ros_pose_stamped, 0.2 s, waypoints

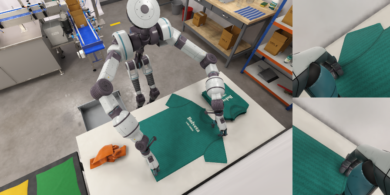R 916 -356 826, 0 0 -100, 100 0 0, 60, tips 22 18 153, 30 98 155, 6 98 154. L 911 247 823, -1 0 -100, -100 -1 1, 60, tips 22 -18 153, 30 -98 154, 6 -99 154. Base. Camera 1179 -477 2094, -54 23 -81, 44 89 -5
right_pose: {position: {x: 0.9155, y: -0.3563, z: 0.8257}, orientation: {x: 0.706, y: 0.708, z: -0.002, w: 0.002}}
right_gripper: {position: 0.0600}
right_thumb: {thumb_x: 0.0215, thumb_y: 0.0178, thumb_z: 0.1535}
right_index: {index_x: 0.0297, index_y: 0.0980, index_z: 0.1547}
right_middle: {middle_x: 0.0059, middle_y: 0.0984, middle_z: 0.1543}
left_pose: {position: {x: 0.9109, y: 0.2468, z: 0.8232}, orientation: {x: 0.710, y: -0.704, z: -0.005, w: 0.002}}
left_gripper: {position: 0.0601}
left_thumb: {thumb_x: 0.0216, thumb_y: -0.0177, thumb_z: 0.1531}
left_index: {index_x: 0.0297, index_y: -0.0980, index_z: 0.1544}
left_middle: {middle_x: 0.0060, middle_y: -0.0985, middle_z: 0.1542}
base: {forward: 0.0000, left: 0.0000, turn_left: 0.000}

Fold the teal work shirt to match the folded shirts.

right_pose: {position: {x: 0.9155, y: -0.3563, z: 0.8197}, orientation: {x: 0.706, y: 0.709, z: -0.001, w: 0.002}}
right_thumb: {thumb_x: 0.0215, thumb_y: 0.0175, thumb_z: 0.1535}
right_index: {index_x: 0.0297, index_y: 0.0979, index_z: 0.1548}
right_middle: {middle_x: 0.0060, middle_y: 0.0979, middle_z: 0.1543}
left_pose: {position: {x: 0.9109, y: 0.2468, z: 0.8172}, orientation: {x: 0.707, y: -0.707, z: 0.000, w: 0.000}}
left_gripper: {position: 0.0606}
left_thumb: {thumb_x: 0.0217, thumb_y: -0.0164, thumb_z: 0.1530}
left_middle: {middle_x: 0.0060, middle_y: -0.0981, middle_z: 0.1541}
base: {forward: 0.0002, left: -0.0002, turn_left: 0.000}
